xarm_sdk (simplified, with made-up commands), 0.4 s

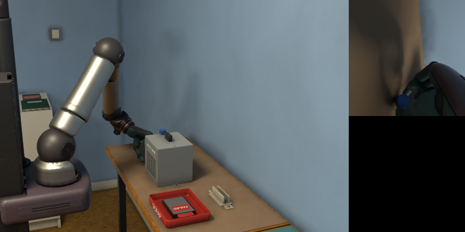R 414 198 859, -4 -70 -71, 100 -6 0, 11, tips 15 27 124, 15 63 125, 7 44 72, -10 41 65, -21 39 58. Camera -39 -1246 1493, 35 89 -29, 93 -36 1
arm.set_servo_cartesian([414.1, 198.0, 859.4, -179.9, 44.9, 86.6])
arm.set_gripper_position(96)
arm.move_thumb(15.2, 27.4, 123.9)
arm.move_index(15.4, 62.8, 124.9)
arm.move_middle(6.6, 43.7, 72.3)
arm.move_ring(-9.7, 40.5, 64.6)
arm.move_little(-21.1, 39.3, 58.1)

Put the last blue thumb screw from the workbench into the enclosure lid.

arm.set_servo_cartesian([412.3, 196.1, 886.7, -192.9, 44.6, 81.5])
arm.set_gripper_position(0)
arm.move_thumb(15.9, 37.1, 121.5)
arm.move_index(16.6, 52.3, 122.6)
arm.move_middle(6.6, 43.7, 68.3)
arm.move_ring(-9.6, 40.5, 60.4)
arm.move_little(-20.1, 39.3, 55.1)
